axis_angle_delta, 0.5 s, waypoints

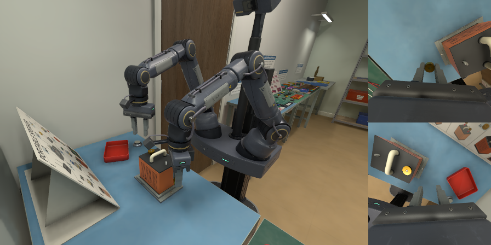R 525 -154 177, 0 0 -100, 54 -84 0, 35. L 551 93 113, 0 0 -100, -55 -84 0, 25. Base. Camera 859 395 499, -67 -63 -40, -70 71 6

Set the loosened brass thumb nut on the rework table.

right position: 0.5 7.6 -0.2; rotation: 0.96 -0.26 -0.05 0.1
left position: 0.7 2.6 -8.8; rotation: 0.52 -0.84 -0.15 0.2; gripper: 2.0
base: 0.0 0.0 0.0
